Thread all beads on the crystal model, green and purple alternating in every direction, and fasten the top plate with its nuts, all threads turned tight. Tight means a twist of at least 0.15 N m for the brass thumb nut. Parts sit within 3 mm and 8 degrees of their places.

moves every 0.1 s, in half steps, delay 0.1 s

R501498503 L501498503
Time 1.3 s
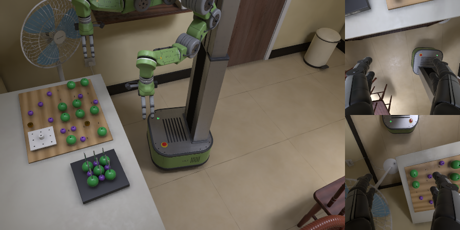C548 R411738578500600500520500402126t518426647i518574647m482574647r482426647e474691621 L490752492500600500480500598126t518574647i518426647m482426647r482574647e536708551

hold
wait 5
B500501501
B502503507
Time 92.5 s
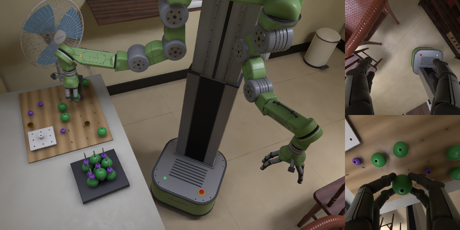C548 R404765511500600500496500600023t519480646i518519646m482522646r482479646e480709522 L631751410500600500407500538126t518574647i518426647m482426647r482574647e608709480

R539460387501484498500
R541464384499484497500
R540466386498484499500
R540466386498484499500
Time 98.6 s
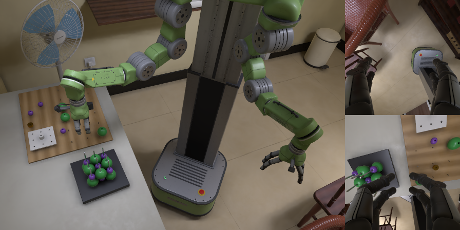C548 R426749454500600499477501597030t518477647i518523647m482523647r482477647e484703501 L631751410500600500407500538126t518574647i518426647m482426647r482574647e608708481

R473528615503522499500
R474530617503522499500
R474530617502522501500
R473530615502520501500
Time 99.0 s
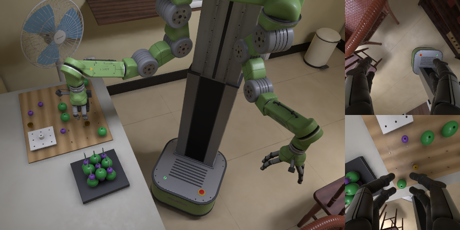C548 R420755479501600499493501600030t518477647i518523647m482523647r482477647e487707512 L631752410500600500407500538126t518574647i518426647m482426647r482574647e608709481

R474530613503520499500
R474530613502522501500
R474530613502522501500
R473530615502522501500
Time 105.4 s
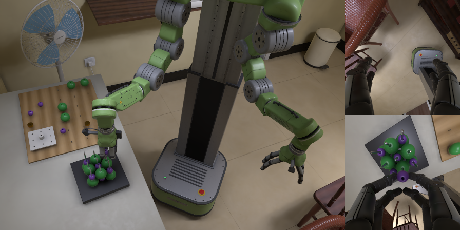C548 R458753423500600500500500600020t518483647i518519647m482508644r482491643e494707490 L631752410500600500407500538126t518574647i518426647m482426647r482574647e608709481

R501518503500500500500
R501522503
R499530502
R499538502t500506498i500491497
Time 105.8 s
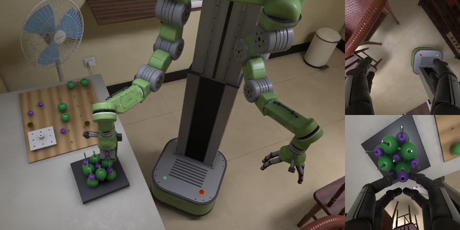C548 R458758423500600500500500600020t518483647i518519647m482508644r482491643e494709490 L631752410500600500407500538126t518574647i518426647m482426647r482574647e608709481

R501530503t500502499i500496499
R501516503t500499500i500501500
R501506503t500499500m500501500r500499500
Rt500499500i500502500m500503500r500497500
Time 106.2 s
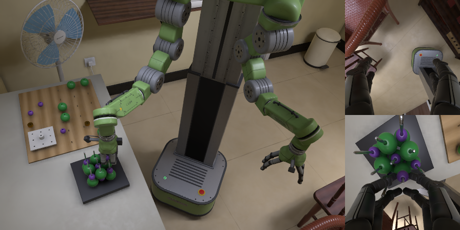C548 R458763424500600500500500600023t518482647i518520647m482508644r482491643e495712490 L631752410500600500407500538126t518574647i518426647m482426647r482574647e608709481

Rt500498500i500502500m500504500r500496500
Rt500496500i500504500m500506501r500494501
Ri500503500m500509502r500492502
Ri500500499m500509502r500492502
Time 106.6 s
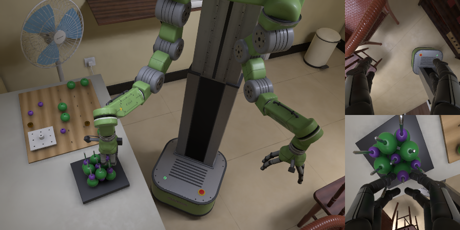C548 R458763424500600500500500600029t518479647i518523647m482513644r482487644e495712491 L631752410500600500407500538126t518574647i518426647m482426647r482574647e608709481

R499496502m500507502r500494502
R499478502r500496501
R499456502i500499500m500502501
R502438501t501501499
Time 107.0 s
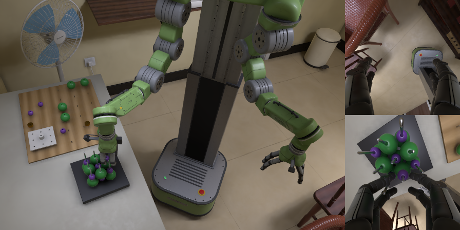C548 R458760423500600500500500600029t518477647i518523646m482521646r482479646e495711490 L631752410500600500407500538126t518574647i518426647m482426647r482574647e608709481

R497432505t501500499i500501500m500502500r500498500
R477442522500502500500i500501500
R452460543501506498500t500499500r500499501
R431480561503510499500
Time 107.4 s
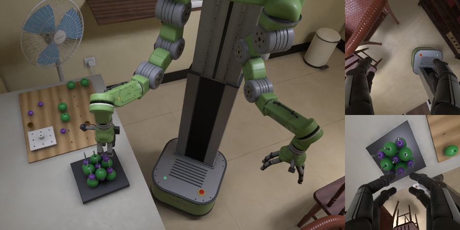C548 R454748426500600499501501600030t519478646i518523646m482522646r482478646e493706490 L631752410500600500407500538126t518574647i518426647m482426647r482574647e608709481

R416496573502514501500
R411506577500516500500
R411512577500514500500
R415522575502514501500
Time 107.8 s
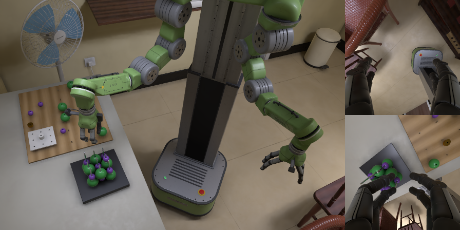C548 R436747441501600499512500599030t519477646i518523646m482523646r482477647e488704496 L631752410500600500407500538126t518574647i518426647m482426647r482574647e608709481

R419532572502514501500
R420544570502514501500
R420552569501514503500
R423556568499516502500
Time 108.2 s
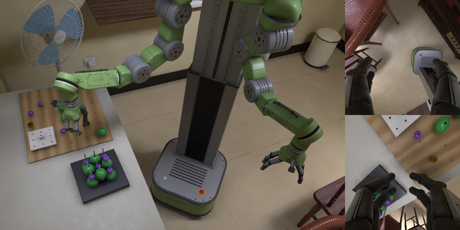C548 R418755457501600500522499598030t519477646i518523646m482523646r482477647e480706500 L631752410500600500407500538126t518574647i518426647m482426647r482574647e608709481

R427554565499516502500
R432552559501512503500
R441548550500510504500
R461540536
